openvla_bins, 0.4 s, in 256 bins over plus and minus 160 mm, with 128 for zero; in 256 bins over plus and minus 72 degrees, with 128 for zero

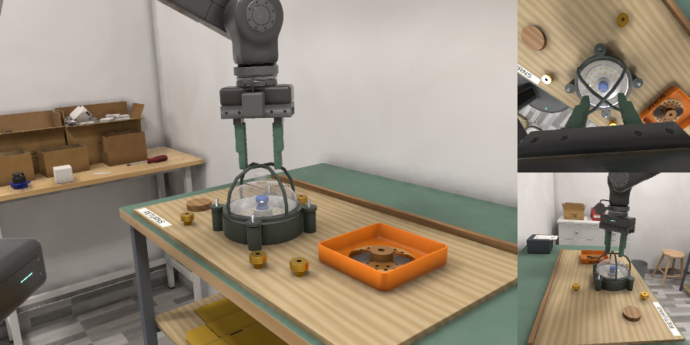R 3 -18 772, 5 97 24, 98 0 -18, 46. Camera 298, -5 -97 -24

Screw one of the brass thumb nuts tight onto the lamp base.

125 122 92 128 126 127 83
